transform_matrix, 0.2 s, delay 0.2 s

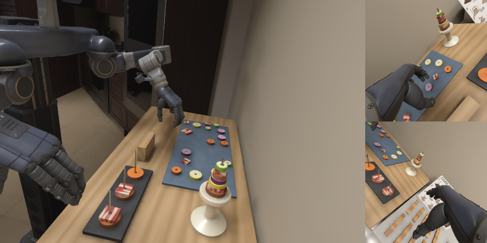R 443 -433 273, -1 1 -100, 88 48 0, 96, tips 15 -12 123, 21 106 124, 4 106 125, -13 107 122, -28 104 102. L 454 119 173, 0 -1 -100, -99 13 0, 53, tips 15 -13 125, 24 -81 126, 6 -81 126, -10 -40 66, -22 -39 59. Base. Camera 717 -625 542, -24 88 -42, 94 32 12
right matrix: -0.479 0.878 -0.005 0.443 0.878 0.479 0.007 -0.433 0.009 -0.001 -1.000 0.273; gripper: 0.096; thumb: 0.015 -0.012 0.123; index: 0.021 0.106 0.124; middle: 0.004 0.106 0.125; ring: -0.013 0.107 0.122; little: -0.028 0.104 0.102
left matrix: -0.135 -0.991 0.003 0.454 -0.991 0.135 -0.007 0.119 0.006 -0.003 -1.000 0.173; gripper: 0.053; thumb: 0.015 -0.013 0.125; index: 0.024 -0.081 0.126; middle: 0.006 -0.081 0.126; ring: -0.010 -0.040 0.066; little: -0.022 -0.039 0.059
base: 0.000 0.000 0.000

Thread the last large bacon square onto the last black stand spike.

right matrix: -0.479 0.878 -0.005 0.442 0.878 0.479 0.005 -0.433 0.007 -0.002 -1.000 0.273
left matrix: -0.258 -0.966 0.002 0.462 -0.966 0.258 0.000 0.223 0.000 -0.002 -1.000 0.160; gripper: 0.054; middle: 0.006 -0.081 0.125; ring: -0.010 -0.041 0.065; little: -0.021 -0.039 0.059
